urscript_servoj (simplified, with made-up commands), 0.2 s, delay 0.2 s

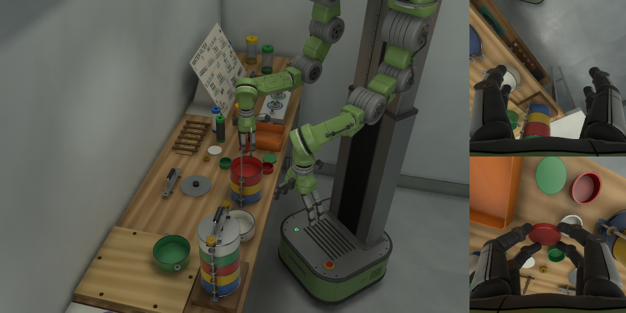R joints -8 -15 36 80 136 126 77, 430 -143 75, -1 1 -100, 40 92 1, 39, tips 18 -32 146, 18 23 146, -18 22 147, -18 -19 145. L joints 15 -2 69 36 134 129 39, 533 318 191, 0 0 -100, -17 98 0, 126, tips 19 74 146, 18 -74 147, -18 -74 146, -18 74 147. Torso joints 836. Base. Camera 1211 1104 1224, -39 -67 -63, -86 51 -1
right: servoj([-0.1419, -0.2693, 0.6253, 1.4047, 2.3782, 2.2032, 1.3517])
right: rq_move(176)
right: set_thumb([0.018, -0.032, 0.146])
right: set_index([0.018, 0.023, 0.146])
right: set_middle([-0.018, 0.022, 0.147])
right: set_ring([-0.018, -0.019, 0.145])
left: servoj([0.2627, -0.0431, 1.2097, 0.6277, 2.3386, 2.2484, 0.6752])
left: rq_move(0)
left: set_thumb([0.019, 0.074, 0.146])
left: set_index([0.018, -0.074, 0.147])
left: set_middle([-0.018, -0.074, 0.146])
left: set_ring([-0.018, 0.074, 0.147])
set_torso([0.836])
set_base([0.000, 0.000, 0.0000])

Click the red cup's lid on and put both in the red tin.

right: servoj([-0.0070, -0.1962, 0.5535, 1.2888, 2.4658, 2.0307, 1.0393])
right: rq_move(208)
right: set_thumb([0.018, -0.025, 0.145])
right: set_index([0.018, 0.019, 0.145])
right: set_middle([-0.018, 0.012, 0.144])
right: set_ring([-0.018, -0.017, 0.145])
left: servoj([0.2629, -0.0454, 1.2117, 0.6288, 2.3375, 2.2491, 0.6745])
set_base([0.000, 0.000, -0.0002])
